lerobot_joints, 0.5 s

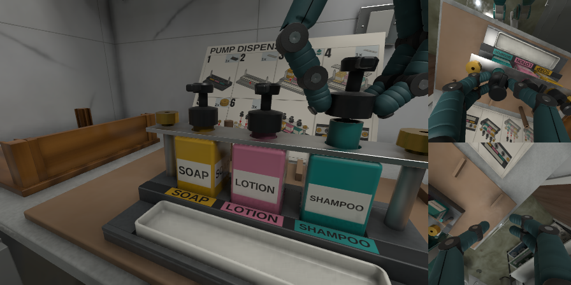R joints 110 80 -83 102 110 -92 111, 456 -288 186, 1 0 -100, 41 -91 0, 33, tips 0 -26 145, 12 24 146, -12 24 147. L joints 149 22 -116 92 -34 59 156, 370 -92 156, 0 0 -100, 5 100 0, 25, tips 0 21 145, 12 -21 146, -12 -21 146. Torso joints 471. Base. Head 4 17. Camera 201 6 167, 95 6 -30, 6 -100 0
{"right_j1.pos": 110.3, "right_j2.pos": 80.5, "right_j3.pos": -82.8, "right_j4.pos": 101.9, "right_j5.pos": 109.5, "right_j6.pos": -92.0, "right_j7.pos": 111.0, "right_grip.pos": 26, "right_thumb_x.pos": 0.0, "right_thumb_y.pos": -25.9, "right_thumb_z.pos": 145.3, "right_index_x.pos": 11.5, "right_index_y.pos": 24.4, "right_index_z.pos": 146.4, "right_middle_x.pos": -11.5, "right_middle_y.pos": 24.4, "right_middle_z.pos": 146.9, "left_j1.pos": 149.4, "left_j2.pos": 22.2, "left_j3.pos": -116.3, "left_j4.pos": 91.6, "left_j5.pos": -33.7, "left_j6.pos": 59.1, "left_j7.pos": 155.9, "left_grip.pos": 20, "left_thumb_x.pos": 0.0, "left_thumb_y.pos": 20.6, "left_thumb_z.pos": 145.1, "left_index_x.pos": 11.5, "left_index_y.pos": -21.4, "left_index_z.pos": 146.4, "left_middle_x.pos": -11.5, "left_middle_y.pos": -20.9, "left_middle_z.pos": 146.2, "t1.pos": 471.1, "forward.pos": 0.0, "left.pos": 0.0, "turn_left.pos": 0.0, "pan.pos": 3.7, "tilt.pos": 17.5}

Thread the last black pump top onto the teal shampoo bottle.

{"right_j1.pos": 110.3, "right_j2.pos": 80.4, "right_j3.pos": -82.8, "right_j4.pos": 101.9, "right_j5.pos": 109.5, "right_j6.pos": -92.1, "right_j7.pos": 111.1, "right_grip.pos": 26, "right_thumb_x.pos": 0.0, "right_thumb_y.pos": -26.1, "right_thumb_z.pos": 145.0, "right_index_x.pos": 11.5, "right_index_y.pos": 24.7, "right_index_z.pos": 146.3, "right_middle_x.pos": -11.5, "right_middle_y.pos": 23.7, "right_middle_z.pos": 146.8, "left_j1.pos": 150.1, "left_j2.pos": 16.9, "left_j3.pos": -117.0, "left_j4.pos": 86.6, "left_j5.pos": -33.5, "left_j6.pos": 64.7, "left_j7.pos": 156.5, "left_grip.pos": 8, "left_thumb_x.pos": 0.0, "left_thumb_y.pos": 11.6, "left_thumb_z.pos": 142.1, "left_index_x.pos": 11.5, "left_index_y.pos": -12.6, "left_index_z.pos": 143.6, "left_middle_x.pos": -11.5, "left_middle_y.pos": -14.8, "left_middle_z.pos": 144.2, "t1.pos": 471.0, "forward.pos": 0.1, "left.pos": 0.0, "turn_left.pos": 0.0, "pan.pos": 3.7, "tilt.pos": 17.5}
